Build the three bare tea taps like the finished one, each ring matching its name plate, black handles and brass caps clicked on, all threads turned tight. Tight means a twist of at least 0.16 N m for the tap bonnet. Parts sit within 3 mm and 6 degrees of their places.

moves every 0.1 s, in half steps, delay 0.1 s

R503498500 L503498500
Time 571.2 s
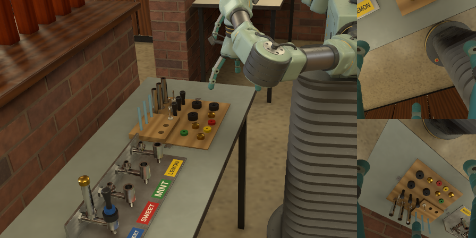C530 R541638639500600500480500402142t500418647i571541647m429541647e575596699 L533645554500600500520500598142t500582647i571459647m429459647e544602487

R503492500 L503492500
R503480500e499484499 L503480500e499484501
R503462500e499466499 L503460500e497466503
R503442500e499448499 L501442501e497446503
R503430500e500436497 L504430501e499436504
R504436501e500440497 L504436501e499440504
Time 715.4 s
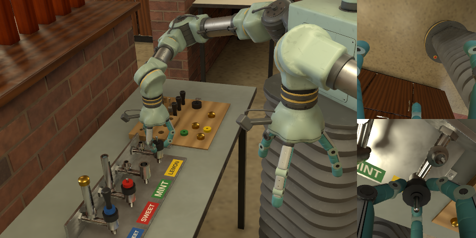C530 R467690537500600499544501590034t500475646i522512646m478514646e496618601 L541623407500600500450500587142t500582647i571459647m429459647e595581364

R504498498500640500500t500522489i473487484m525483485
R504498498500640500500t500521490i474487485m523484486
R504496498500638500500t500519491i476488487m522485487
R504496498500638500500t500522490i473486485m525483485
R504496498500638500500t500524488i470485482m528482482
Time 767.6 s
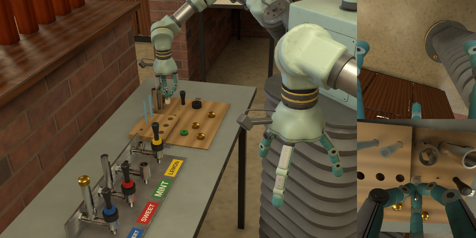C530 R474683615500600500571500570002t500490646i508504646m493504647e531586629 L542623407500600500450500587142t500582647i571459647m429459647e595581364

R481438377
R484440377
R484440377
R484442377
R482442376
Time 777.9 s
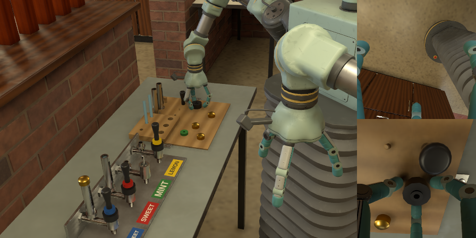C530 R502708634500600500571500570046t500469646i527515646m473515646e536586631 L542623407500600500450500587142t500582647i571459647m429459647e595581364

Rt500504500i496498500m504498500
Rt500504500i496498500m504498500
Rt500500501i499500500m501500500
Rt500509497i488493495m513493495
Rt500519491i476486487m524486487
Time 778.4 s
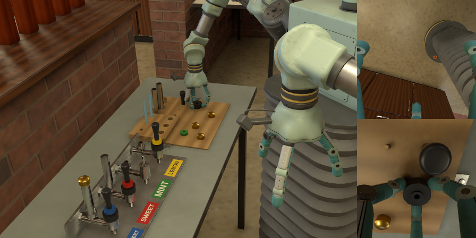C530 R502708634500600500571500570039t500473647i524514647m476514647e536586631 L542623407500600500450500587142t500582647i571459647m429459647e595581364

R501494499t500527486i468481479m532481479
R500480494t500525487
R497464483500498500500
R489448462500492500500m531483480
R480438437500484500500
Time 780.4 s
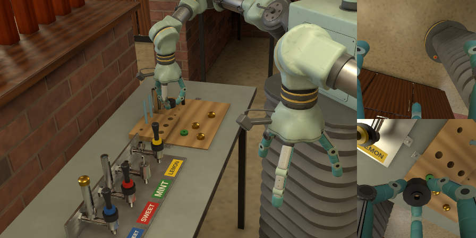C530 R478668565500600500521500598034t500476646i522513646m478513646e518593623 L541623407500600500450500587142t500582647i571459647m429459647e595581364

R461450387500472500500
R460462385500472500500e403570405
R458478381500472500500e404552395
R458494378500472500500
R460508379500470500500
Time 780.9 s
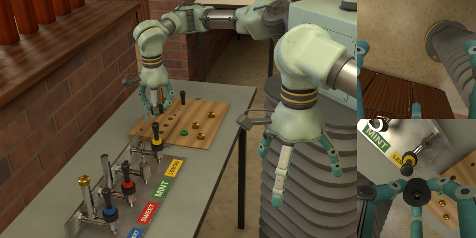C530 R469660541500600500500500600034t500476646i522513646m478513646e499610607 L541623407500600500450500587142t500582647i571459647m429459647e595581364

R461528384500472500500
R463546394500472500500
R468554403499476501500
R471554417499480501500
R480548443499486501500
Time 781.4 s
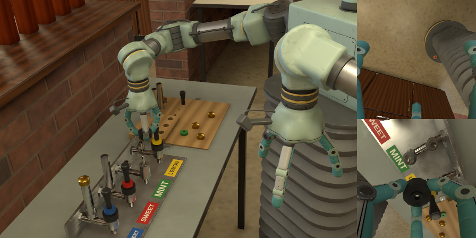C530 R460668517501600500480500598034t500476646i522513646m478513646e486617584 L542623407500600500450500587142t500582647i571459647m429459647e595581364

R489544468
R498528487
hold
hold
hold
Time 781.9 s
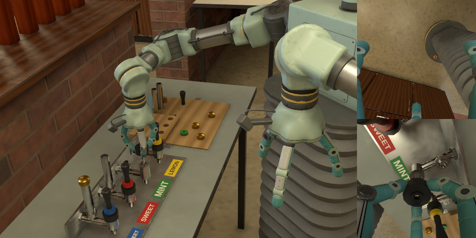C530 R458676511500600500475500597034t500476646i522513646m478513646e484622577 L542623407500600500450500587142t500582647i571459647m429459647e595581364

hold
R500498500
R501500499
R501510499
R503518500
R503520500
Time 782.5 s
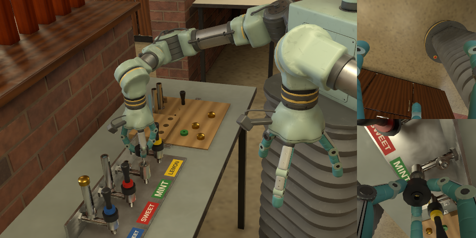C530 R458677511500600500475500597034t500476646i522513646m478513646e484622576 L542623407500600500450500587142t500582647i571459647m429459647e595581364

R501518501
R503532500
R503548503
R504546501
R501530501500496500500
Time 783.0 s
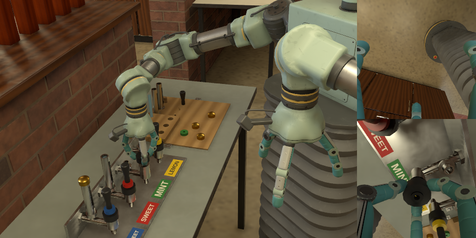C530 R458684511500600500475500597034t500476646i522513646m478513646e485625576 L542623407500600500450500587142t500582647i571459647m429459647e595581364

R501512499499484501500e501510493
R501506499500468500500e500506492
R504502498501458501500
R506502500501454501500
R504504501500452500500
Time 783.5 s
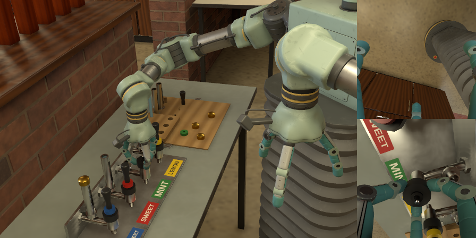C530 R458687511500600500459500591034t500476646i522513646m478513646e486628576 L542623407500600500450500587142t500582647i571459647m429459647e595581364

R504504504500452500500
R502504504499452499500i471481481m531482480
R500504503500452500500
R500500500500452500500
R500500497500454500500
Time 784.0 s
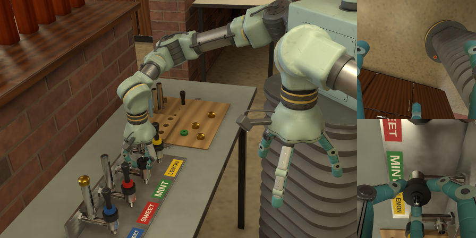C530 R458689511500600500430500571034t500476646i522513645m478512646e485625576 L541623407500600500450500587142t500582647i571459647m429459647e595581364

R501500499500468500500
R503502500
hold
hold
R503498500499544501500
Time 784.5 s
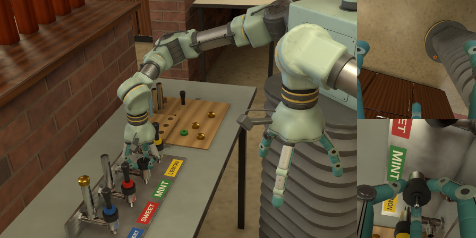C530 R458689511500600500418500558034t500476646i522513645m478512646e484624576 L542623407500600500450500587142t500582647i571459647m429459647e595581364

R503500500499588501500
R501500499499624501500e510536493
R501500499500634500500
R501500499500636500500e505526489
R501498499500636500500e503514491
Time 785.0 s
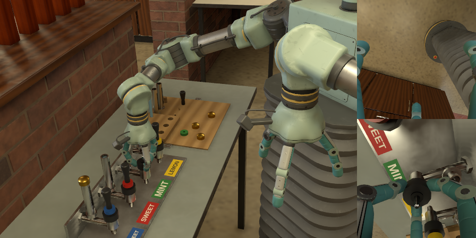C530 R458689511500600500474500597034t500476646i522513645m478513646e486628576 L542623407500600500450500587142t500582647i571459647m429459647e595581364

R501500499500636500500e500506492
R501500499500636500500e498504493
R500498500500636500500e497500494
R500498500500636500500
R500498500501636501500e500504494
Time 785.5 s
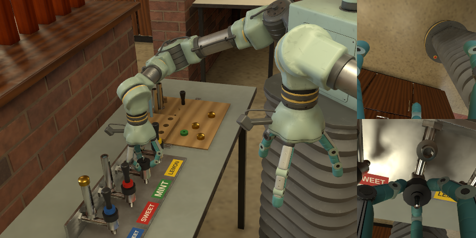C530 R458689511500600500567500574034t500476646i522513645m478513646e486630576 L542623407500600500450500587142t500582647i571459647m429459647e595581364

R501500501501636501500e497500492
R501498501500636500500
R501498501500636500500e498500496
R501498501500636500500e498500496
R501498501500636500500e496494496
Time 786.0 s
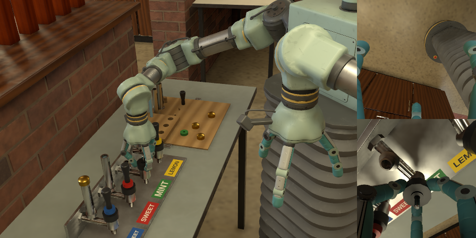C530 R458689511500600500599500484034t500476646i522512646m479513646e487631576 L542623407500600500450500587142t500582647i571459647m429459647e595581364

R501498501500636500500
R504498501500636500500e498502496
R504498501500636500500e498500496
R504498501500636500500e497498494
R504498501500636500500i470483481e498500496
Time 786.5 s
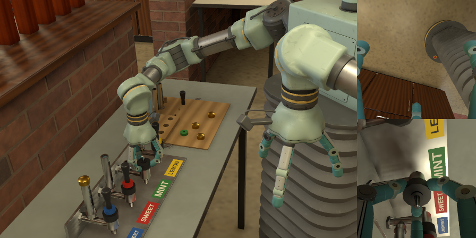C530 R458689511500600500540500409034t500476646i522512645m479513646e487630576 L542623407500600500450500587142t500582647i571459647m429459647e595581364

R503498500500636500500
R503498500500636500500
R504498498499628499500
R503498500500592500500
hold
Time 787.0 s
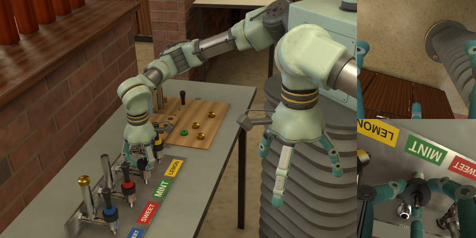C530 R458689511500600500447500415034t500476646i522513645m478513646e488633575 L542623407500600500450500587142t500582647i571459647m429459647e595581364

R503498500500516500500
hold
hold
R503498500500496500500t500519491i477486487m524486486
R503498500500494500500t500507498i492495497m509495497
R503496500500492500500t500499500i501500500m499500500
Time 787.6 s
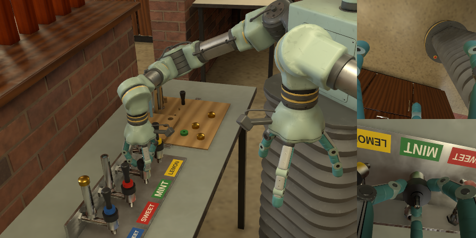C530 R458689511500600500437500423034t500476646i522513646m478513646e488635575 L542623407500600500450500587142t500582647i571459647m429459647e595581364

R503496500500484500500t500498500i502501500m499501500
R503496500499450501500t500497500i503501500m498502500
R503498500499412501500t500496500i503501500m498502500
R501496501500382500500t500494500i504502500m496503500
R501496501500370500500m496503500
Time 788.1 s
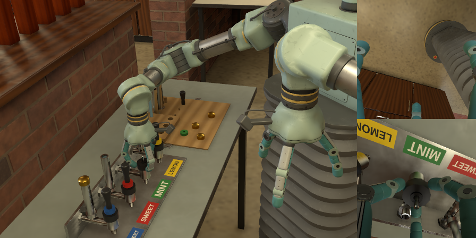C530 R458689511500600500458500409042t500472646i525515646m474514646e488633576 L542623407500600500450500587142t500582647i571459647m429459647e595581364

R500496500500368500500i503502500m497502500
R501498499500368500500
R500498500500368500500
R501496501500368500500
R501496501500368500500
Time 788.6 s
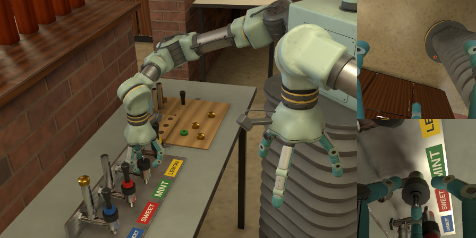C530 R458689511500600500551500414051t500467646i529517646m471517646e485626576 L542623407500600500450500587142t500582647i571459647m429459647e595581364

R503496500500368500500
R503498500500368500500
R503498500500368500500
R501496501500368500500
R501496501500368500500
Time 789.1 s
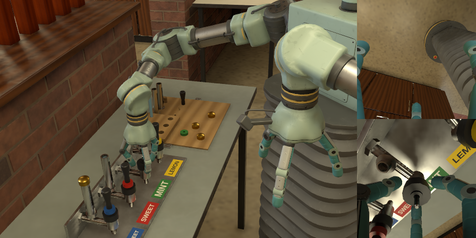C530 R458689511500600500600500493051t500467646i529517646m471517646e483620576 L542623407500600500450500587142t500582647i571459647m429459647e595581364

R501496501500368500500
R504498501500368500500
R503496500500368500500
R503496500500368500500
R503496500500368500500
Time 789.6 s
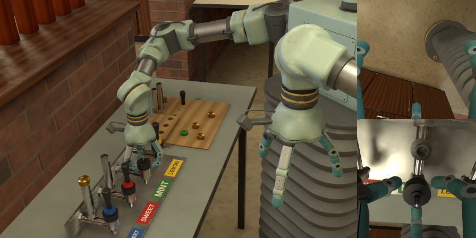C530 R458689511500600500562500579051t500467646i529517646m471517646e482614576 L542623407500600500450500587142t500582647i571459647m429459647e595581364

R503498500500368500500
R501498501500366500500
R501498501500366500500
R501496501500368500500
R503496500500368500500
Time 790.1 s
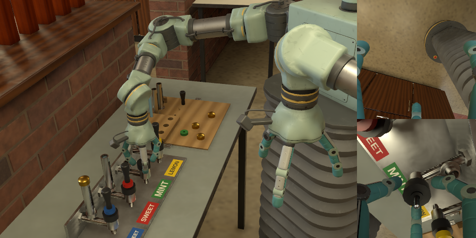C530 R458689511500600500469500595051t500467646i529517646m471517646e480609575 L542623407500600500450500587142t500582647i571459647m429459647e595581364

R503496500500368500500
R503498500500374500500
R501498501500410500500
hold
hold
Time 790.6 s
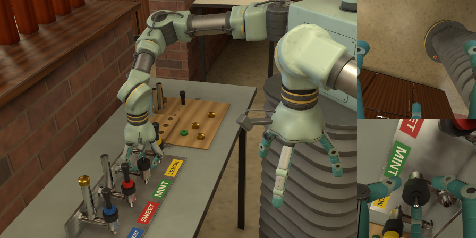C530 R458689511500600500406500534051t500467646i529517646m471517646e480605574 L542623407500600500450500587142t500582647i571459647m429459647e595581364

R503496500
hold
Rt500503500i498498500m503498500
R503498500500502500500t500504500i497498500m504498500
R501498501500506500500
R501498501500508500500t500504500i497498500m504498500
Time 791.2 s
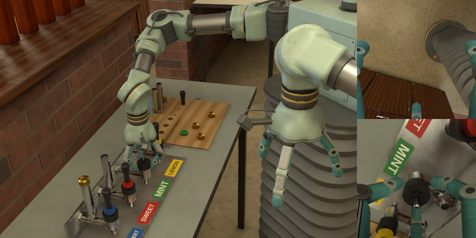C530 R458689511500600500404500528046t500470646i527516646m473515646e479605574 L542623407500600500450500587142t500582647i571459647m429459647e595581364

R501498501500516500500t500504500i497498500m504498500
R503498500500552500500m504498500
R503498500500592500500t500499500i497498500m499500500
R503498500500622500500t500501500i500501500m501498499
R503500500500632500500t500510496i488494495m513491494
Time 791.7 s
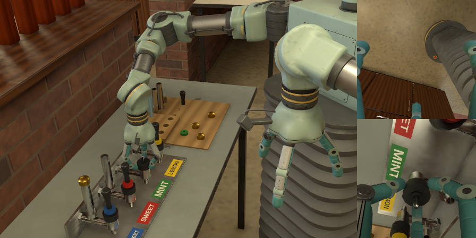C530 R458689511500600500420500560040t500472646i524513646m476515647e480606574 L542623407500600500450500587142t500582647i571459647m429459647e595581364

R501500501500636500500t500520491i476487487m526485486
R503498500500636500500t500526487i469482480m532481479
R501498501500638500500t500524488i470483482m531481480
R503496500500638500500
R503496500501638501500
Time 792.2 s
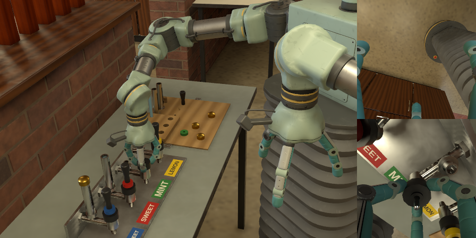C530 R458690511501600500506500600034t500475645i522512645m479514645e481611575 L542623407500600500450500587142t500582647i571459647m429459647e595581364

R503496500501636501500t500521490i473486484m527483483
R503496500501636501500t500516494i479490490m521486489
R503496500499636501500
R503498500499638501500
R503498500500636500500t500517493
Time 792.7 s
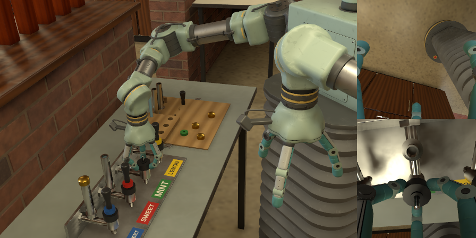C530 R458690511500600500588500548035t500475646i523512645m478513646e482616576 L542623407500600500450500587142t500582647i571459647m429459647e595581364

R503498500500636500500
R503498500500636500500
R503498500500638500500
R503498500500638500500
R503498500500638500500t500518492i477489488m522485487
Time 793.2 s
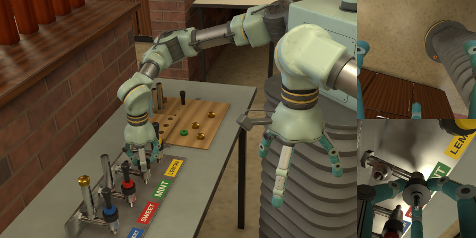C530 R458690511500600500588500452035t500475646i523512645m478513646e484622577 L542623407500600500450500587142t500582647i571459647m429459647e595581364

R503498500500636500500t500517492i478490489m521486488
R503498500500636500500t500517493
R503498500500636500500
R501498499500636500500t500519491i476488487m524484486
R501498499500630500500t500522489i473486484m527483483
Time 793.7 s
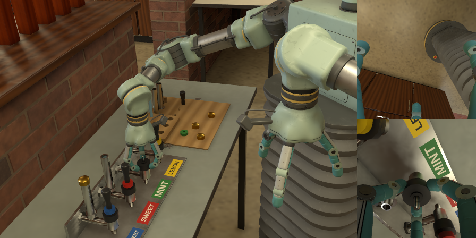C530 R458690511500600500506500400035t500475646i522513645m478513646e486629576 L542623407500600500450500587142t500582647i571459647m429459647e595581364

R501498499500592500500t500517493i479489490m521486489
R503498500500550500500t500519491i476488487m524485486
Rt500522489i474486485m527483483
Rt500524487i471484482m530482480
Rt500519491i477488488m524485486
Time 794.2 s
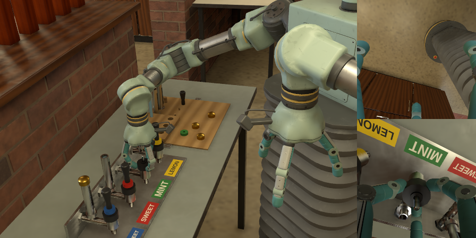C530 R458690511500600500456500410034t500475646i522512645m478513646e488633575 L542623407500600500450500587142t500582647i571459647m429459647e595581364

Rt500513495i484492493m517490492
R501496499500496500500t500504499i495497498m506496498
R501496499500494500500t500499500i501500500m499500500
R503496500500490500500t500498500i502501500m499501500
R501496501499484501500t500498500i503502500m498502500
R501496501499450501500t500497500i503502500m497503500
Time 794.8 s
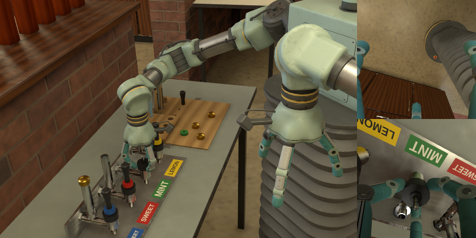C530 R458690511500600500460500408039t500472646i524513646m475513646e487633575 L542623407500600500450500587142t500582647i571459647m429459647e595581364

R501496501500412500500
R503496500500382500500i502501500
R503496500500372500500t500498500i502501500m498501500
R503496500500370500500t500498500i502502501
R501498501500370500500t500498500
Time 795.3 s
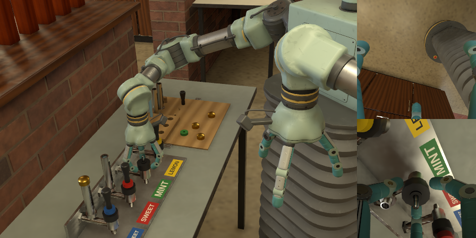C530 R458690511500600500528500404047t500469646i527515646m472516646e486628576 L542623407500600500450500587142t500582647i571459647m429459647e595581364

R501498501500368500500i502501501
R501498501500368500500m499501500
R503496500500368500500
R503496500500370500500
R503496500500370500500
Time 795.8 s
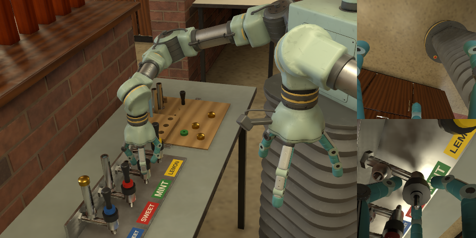C530 R458690511500600500595500469050t500467646i529516647m471517646e484622576 L542623407500600500450500587142t500582647i571459647m429459647e595581364

R501496501500368500500
R501496501500368500500
R501496501500368500500
R501498501500370500500
R503498500500370500500
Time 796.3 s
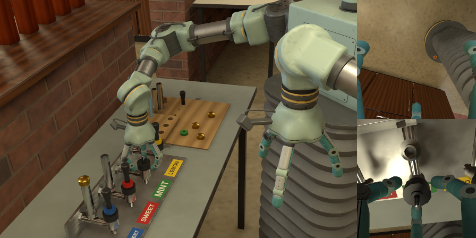C530 R458689511500600500580500560050t500467646i529516647m471517646e482616576 L542623407500600500450500587142t500582647i571459647m429459647e595581364

R503498500500368500500
R503496500500368500500
R503496500500368500500
R501496501500368500500
R501496501500368500500
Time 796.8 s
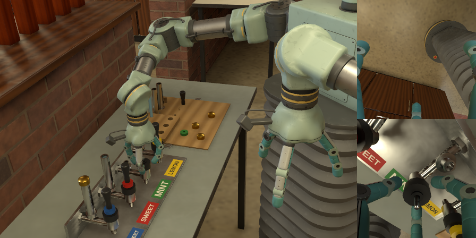C530 R458689511500600500496500600050t500467646i529516647m471517646e481611575 L542623407500600500450500587142t500582647i571459647m429459647e595581364

R501498501500368500500
R503496500499370499500
R503498500500370500500
R503496500500370500500
R503498500500374500500
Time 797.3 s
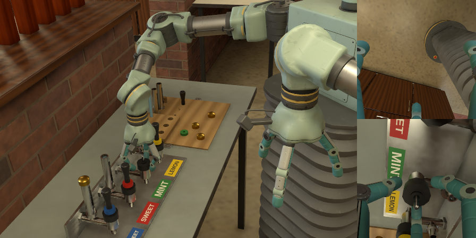C530 R458690511500600500416500554050t500467646i529516647m471517646e480607574 L542623407500600500450500587142t500582647i571459647m429459647e595581364

R503496500500410500500
hold
R501496501500486500500
hold
R501498501
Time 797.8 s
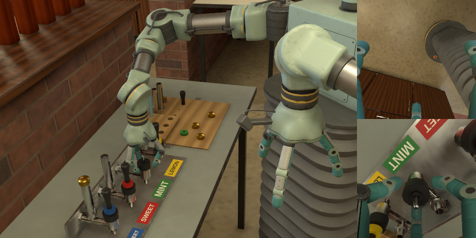C530 R458689511500600500400500507050t500467646i529516647m471517646e479604573 L542623407500600500450500587142t500582647i571459647m429459647e595581364

Rt500503500i496498500m503498500
R503498500500504500500t500504500m504498500
R503498500500506500500i496498500
R503500500500508500500t500504500i496498500m504498500
R503500500500516500500t500504500i496498500m503498500
R503500500500550500500i496498500m503498500
